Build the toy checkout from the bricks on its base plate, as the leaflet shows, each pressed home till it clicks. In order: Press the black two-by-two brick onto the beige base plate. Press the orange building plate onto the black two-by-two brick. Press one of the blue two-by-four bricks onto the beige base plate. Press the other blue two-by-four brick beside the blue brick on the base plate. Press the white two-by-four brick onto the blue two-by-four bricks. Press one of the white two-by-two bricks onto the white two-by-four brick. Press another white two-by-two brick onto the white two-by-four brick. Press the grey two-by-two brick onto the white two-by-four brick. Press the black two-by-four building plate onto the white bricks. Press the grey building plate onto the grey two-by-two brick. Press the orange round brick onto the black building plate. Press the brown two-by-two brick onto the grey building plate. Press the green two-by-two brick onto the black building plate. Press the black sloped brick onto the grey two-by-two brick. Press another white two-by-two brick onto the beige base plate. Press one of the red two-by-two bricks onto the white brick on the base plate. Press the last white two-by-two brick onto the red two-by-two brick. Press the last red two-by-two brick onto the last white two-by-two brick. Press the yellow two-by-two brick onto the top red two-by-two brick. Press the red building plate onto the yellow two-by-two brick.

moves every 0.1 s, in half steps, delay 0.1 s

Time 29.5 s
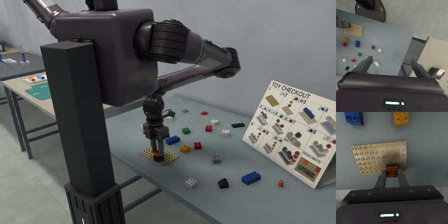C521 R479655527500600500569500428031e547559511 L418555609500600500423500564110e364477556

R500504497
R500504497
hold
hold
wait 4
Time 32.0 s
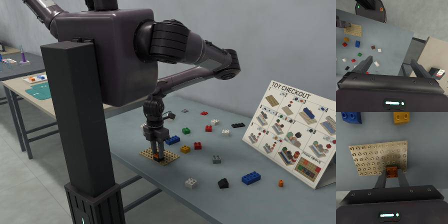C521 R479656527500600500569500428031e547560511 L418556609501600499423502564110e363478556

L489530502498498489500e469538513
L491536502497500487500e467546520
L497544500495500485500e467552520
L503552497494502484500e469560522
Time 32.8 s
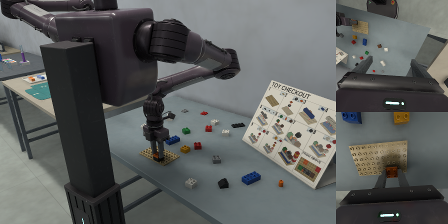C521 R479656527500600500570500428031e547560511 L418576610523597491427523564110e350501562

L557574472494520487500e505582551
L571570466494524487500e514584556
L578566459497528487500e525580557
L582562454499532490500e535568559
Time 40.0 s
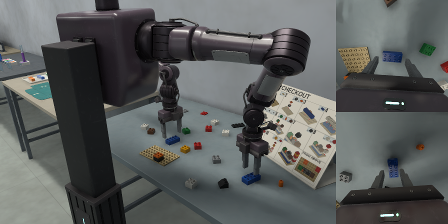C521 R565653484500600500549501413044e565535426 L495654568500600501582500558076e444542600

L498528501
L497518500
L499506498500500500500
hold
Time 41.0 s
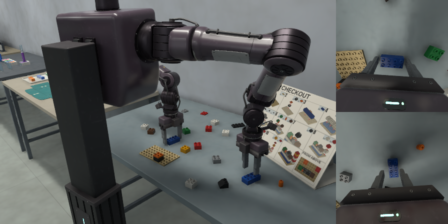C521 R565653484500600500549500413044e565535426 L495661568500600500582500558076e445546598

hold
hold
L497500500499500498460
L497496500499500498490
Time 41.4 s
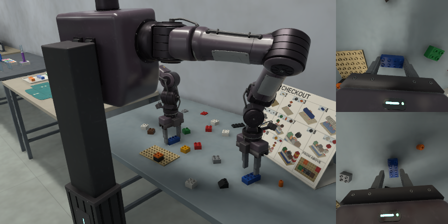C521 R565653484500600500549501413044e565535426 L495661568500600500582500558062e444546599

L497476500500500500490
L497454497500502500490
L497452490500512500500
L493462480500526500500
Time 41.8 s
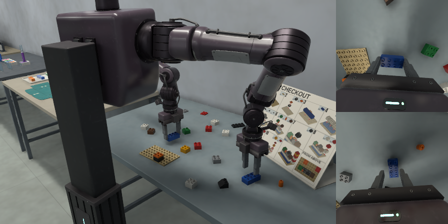C521 R565653484499600500549500413044e565535426 L495655567500600500583500556062e443543600

L489470462500548500500e517472496
L484476445500566500500e532468488
L484482429500578500500
L481488419500582500500
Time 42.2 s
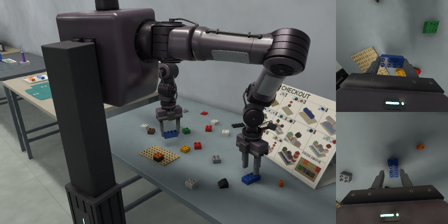C521 R565653484500600500549500413044e565535426 L493649558500600500598500519062e447537599

L481492422500584500500
L481496429499584498500
L483502441499580498500e542488469
L487506454500572500500
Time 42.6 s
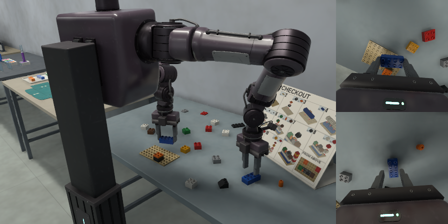C521 R565653484500600500549501413044e565535426 L489648540500600500586500449062e459534591

L492512470500552500500
L496514483500530500500
L495510494500512500500
L496502498499504498500
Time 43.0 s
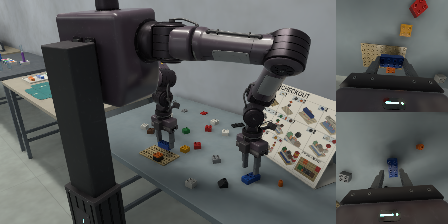C521 R565653484499600500549501413044e565535426 L488650535500600500569500428062e463534587

hold
hold
hold
hold
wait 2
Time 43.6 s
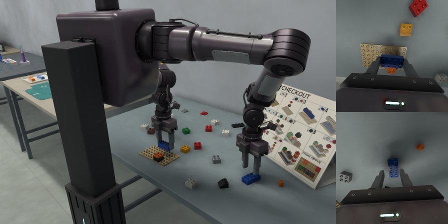C521 R565653484499600500549501413044e565535426 L488650535500600500569500428062e463534588

hold
R499514496 L499514498
R501532492499500498500 L499530498501500502500
R500536494 L499532498
R499528498 L500528500
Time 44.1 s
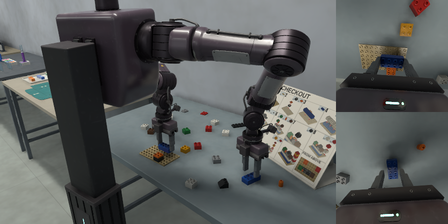C521 R565657483500600500549500413044e566536428 L488654535500600500569500428062e464537587

R497516500 L497518500
R497506500 L496510498
R497500500502500499500
L497504500e494510505
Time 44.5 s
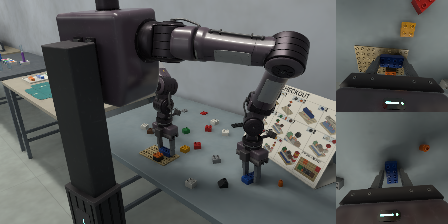C521 R565661483500600500549500413044e567538430 L489658535500600500569501428062e464540586

L497504500e490518506
L497506500e490518506
Re498508501
hold
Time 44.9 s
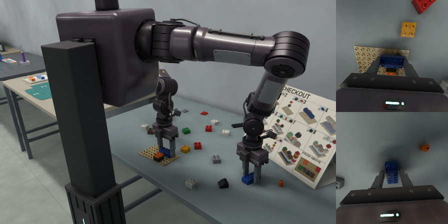C521 R565661483500600500549500413044e567538430 L489658535500600501569500428062e463542587

hold
hold
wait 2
L497500500
L497494500
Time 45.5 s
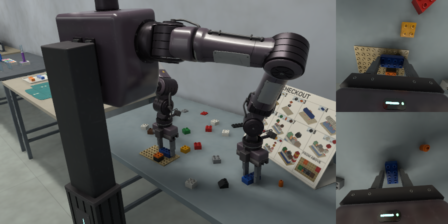C521 R565661483500600500549500413044e567538430 L489658535500600500569500428062e462543587

hold
L497498500
L497502500
L497504500
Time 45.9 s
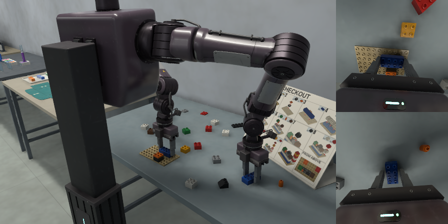C521 R565661483500600500549500413044e567538429 L489658535499600500569501428062e462542587

L497504500
hold
L497502500
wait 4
L497516500
L497528500
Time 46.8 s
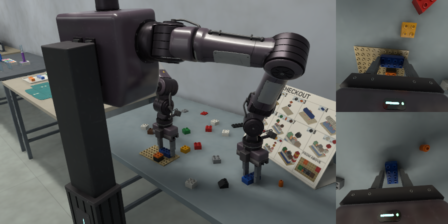C521 R565661483500600500549500413044e567538429 L489659535500600500569501428062e462543587

L497526500
hold
L497512500
L497502500
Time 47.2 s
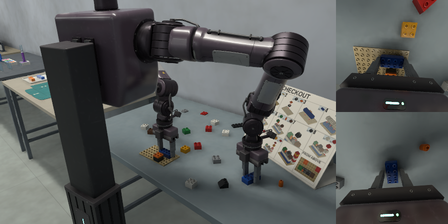C521 R565661483500600500549500413044e567538430 L489660535500600501569501428062e462544587

L497500500
hold
hold
hold
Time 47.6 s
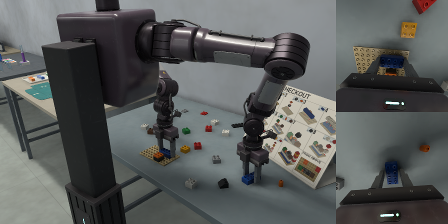C521 R566661483500600500549500413044e567538429 L489660535500600500569501428062e462544587

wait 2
R497498500500500500460 L498500501500500500514
R497498500500500500460
R497498500500500500460
hold
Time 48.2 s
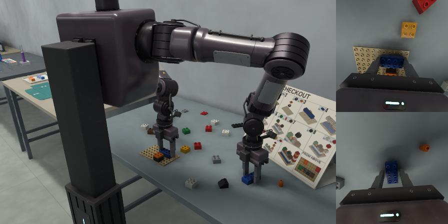C521 R565661483500600500549500413044e567538429 L489660535500600501569501428062e462544587

hold
R497500500500500500468
L496498498
hold
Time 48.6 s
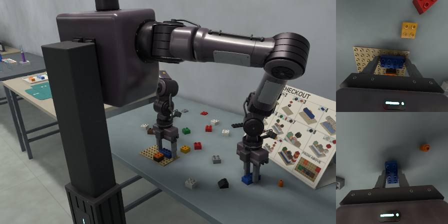C521 R565661483500600500549500413030e567538429 L489660535500600501569501428076e462544587

R497486500 L497484500
R497464500 L500460500
R491452505500504500500 L498448507499498498500
R478454511500508500500 L497452521500494500500
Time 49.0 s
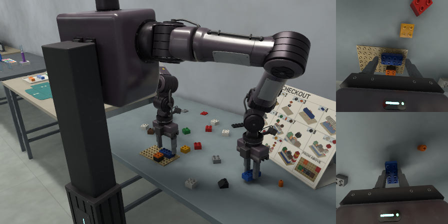C521 R565656483500600500548500412030e566537427 L489654535500600500569500428076e462541588

R457462529499518498500 L499464551500488500500e472460526
R428474548499528498500 L502476588500482500500e450464540
R411484565500536500500 L503488614500478500500e436476545
R402490570498540501500 L503498626500476500500e424498544
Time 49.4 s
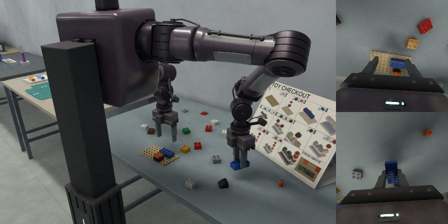C521 R554649491501600500533500406030e567537430 L490647550500600501577500436076e454533595

R400494570498540501500 L503502629500476500500e425506538
R400496570500540500500 L501504628500474500500
R400496567500542500500 L503502626500474500500e446512520
R400496567500544500500 L504500628502474499500e455514515
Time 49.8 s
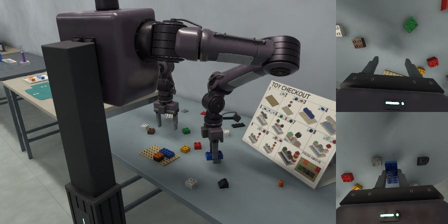C521 R532648507500600500504500400030e572543452 L491648579499600500588500452076e439533603

R398496569500542500500e480540630 L500502629502474499500e472508511
R400496570502542499500e466536629 L503502629500476500500e491504502
R398496572501542502500e453522633 L504502628500476500500e506508495
R398496572501542502500e443504636 L504504628502474499500e519514492
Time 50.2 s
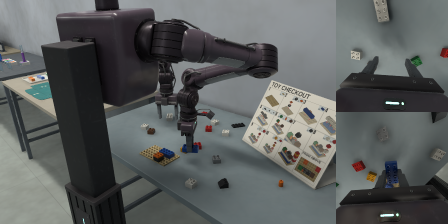C521 R510647523500600500472500404030e568552480 L492648608499600500595500470076e432534605

R401494569500542500500e430490631 L505504620502474499500
R401496566500542500500e417488618 L503508605502476499500
R407500564500540500500e419492596 L502512580502482499500
R419504553501538502500e425496572 L500518550503488500500
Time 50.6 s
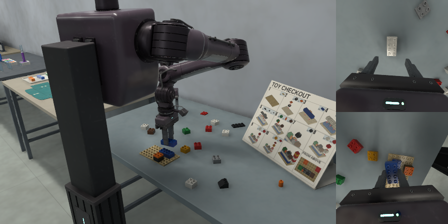C521 R489647539500600500443500418030e553551509 L493650633500600500599500488076e436538603

R440510538503530500500e442504547 L501514523
R464516523503520500500 L501504504501498502500
R482514510501510502500 L500498497
R494506502
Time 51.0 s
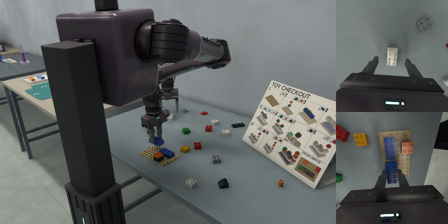C521 R477650547500600500428500431030e539553520 L493653638500600500600500492076e441542601

R499500498500500500500
hold
hold
hold
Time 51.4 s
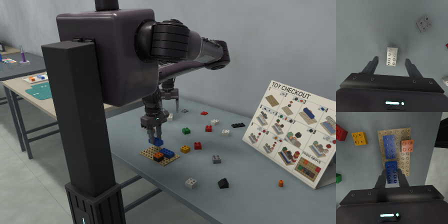C521 R477650547500600500428500431030e539553520 L493653638499600500600501492076e441542601

hold
R503500495 L499498493
hold
hold
hold
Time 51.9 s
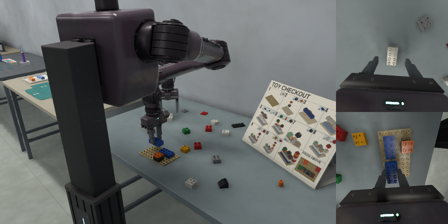C521 R477650547500600500428500431030e539553520 L493653638499600500600501492076e441542601

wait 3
R499498498 L499514498500500500468
R497498500 L497530500
L499532498
R499502498 L500524497
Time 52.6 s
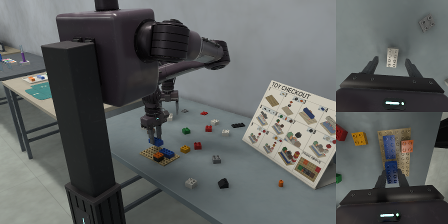C521 R477650547500600500428500431030e539553520 L493657638499600500600501492076e442545600

R500514497 L499514496502500499500
R500528497 L497506497e505522490
R499530498
R500526497
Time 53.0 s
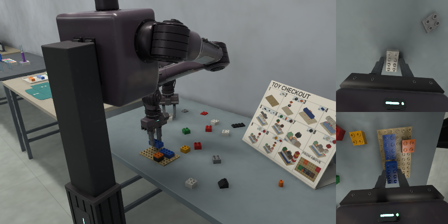C521 R477655547500600500428500431030e538556520 L493661639500600500600500492044e443550598

R500518497
R500510497
R502504496
R503500495
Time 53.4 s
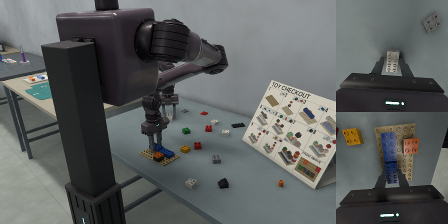C521 R477658547500600500428500431030e537557520 L493661639500600500600500492044e443550598

R503500495
R502502496
R502504496
R500504497
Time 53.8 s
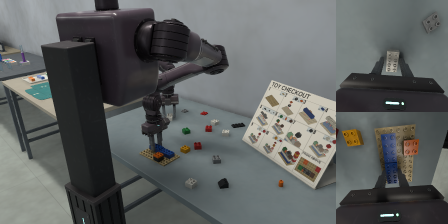C521 R477658547500600500428500431030e538557520 L493661639500600500600500492044e443550598

hold
hold
L499498496
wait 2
R500518497
R500530497
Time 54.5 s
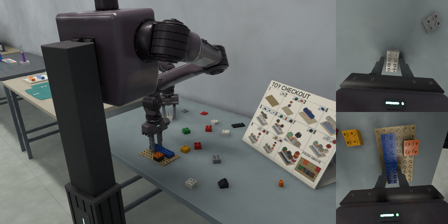C521 R477659547500600500428500431030e538557520 L493661639500600500600500492044e444550598

R500526497
hold
R500512497
R500502497
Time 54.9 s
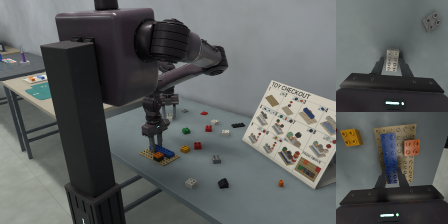C521 R477660547500600500428500431030e537558519 L493661638500600500600500492044e444550598

R500500497
hold
hold
hold
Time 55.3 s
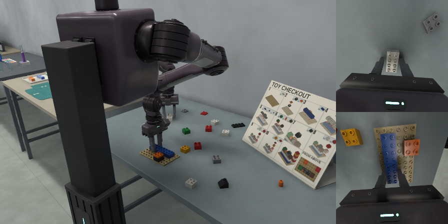C521 R477660547500600500428500431030e537558519 L493661639500600500600500492044e443550598

R500500494500502500514 L499498496500500500460
L499498496500500500460
R500500497 L499498496500500500460
hold
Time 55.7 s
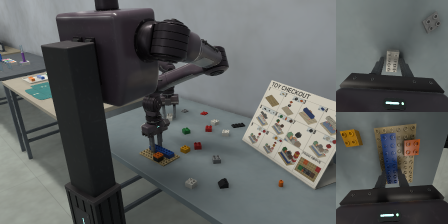C521 R477660547500600500427500431030e537558519 L493661639500600500600500492044e444550598

L498498494500500500460
hold
R500494497 L499494496
R500472497 L499474496
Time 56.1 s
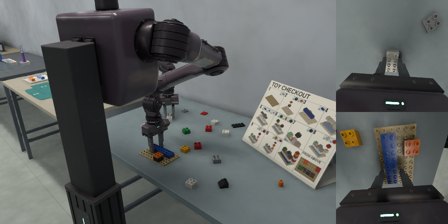C521 R477660547500600500427500431044e537558519 L493661639500600500600500492030e443550598

R503450500e512470505 L498452494
R514448504500504500500 L494448481500496500500
R532456510500512500500 L493458458500490500500
R566470522500524500500 L493468427500482500500
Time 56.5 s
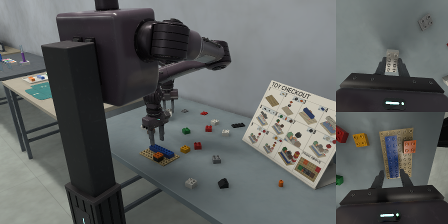C521 R480649548500600500424500435044e542552519 L492651635500600500600500496030e436542603

R597484533500534500500 L491476400498476501500
R616494540500540500500 L489486383498472501500
R621500543500542500500e543484464 L487492374500472500500e471502506
R621502543500544500500e534486469 L486496373500472500500
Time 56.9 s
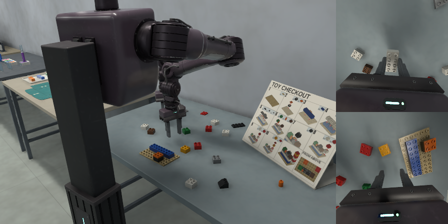C521 R501647556500600500411500455044e550550512 L490648614500600500599500513030e428540605

R620502545500544500500e526492472 L486496373498470501500
R620502545500544500500e515494484 L486496373498470501500
R623502545500544500500 L487494374500470500500
R623504545502544499500 L487496374500470500500
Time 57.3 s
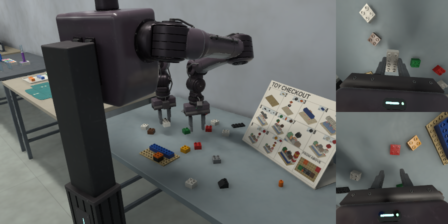C521 R528648566500600499401500488044e556547506 L487647587500600500594500535030e424543606

R617506542502542499500 L487496374498470501500
R603508538502540499500 L487496377498470501500
R588510532502538499500 L487498380500470500500e550530478
R562516523500528500500 L489502391500470500500e560516478
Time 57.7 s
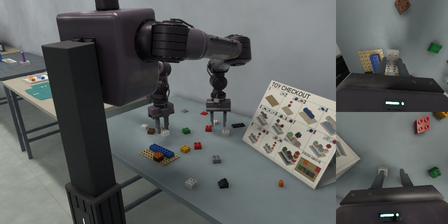C521 R555650577500600500403500523044e554549509 L484646556500600500582500557030e433551602

R537518513502516499500 L489508407500474500500e561508476
R514512504502508499500 L492514436498482501500e540514479
L494516463498488501500e520516486
L496512483
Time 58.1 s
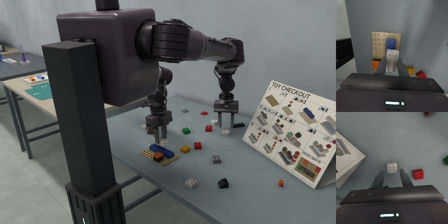C521 R560653579499600500405499531044e550551512 L483649542500600500573500568030e442553598

hold
hold
hold
hold
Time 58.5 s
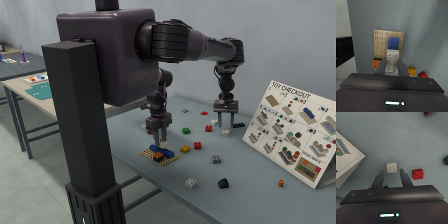C521 R560653579500600500405500531044e550551512 L483650541500600500572501569030e443554597

R499498496
hold
R497498497
L498500501
hold
R496498495
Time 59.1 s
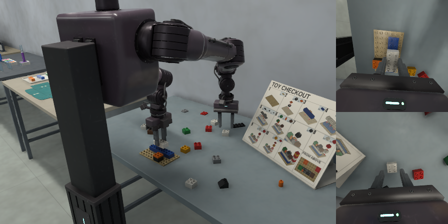C521 R560653579500600500405500531044e550551512 L483650541500600500572500569030e443554597

hold
hold
hold
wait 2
R498516494 L499508496502500499500
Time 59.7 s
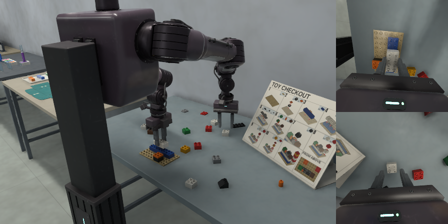C521 R560653578500600500405500531044e550551512 L483650541500600500572501569030e443554597

R498532491499502498500 L498516494502502499500
R498534491 L499514496
R498526494500500500500 L500508497
R497516497 L499504498
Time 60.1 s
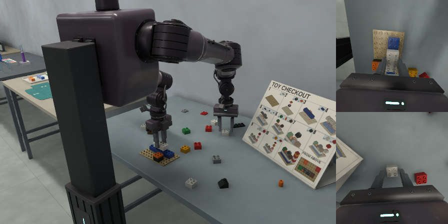C521 R560659578500600500405500532044e548554513 L483653541500600500573500569030e443556596

R497506497 L499504498
R499500496
L499502498
L499502498
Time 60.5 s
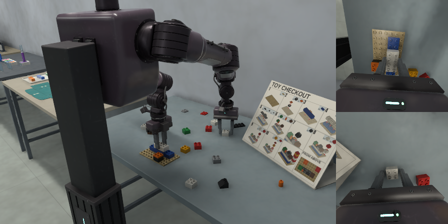C521 R560661578500600500405500531044e546556514 L483654541500600500573500569030e443556596

hold
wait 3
L499516498
L499528498
R497498497 L499526498
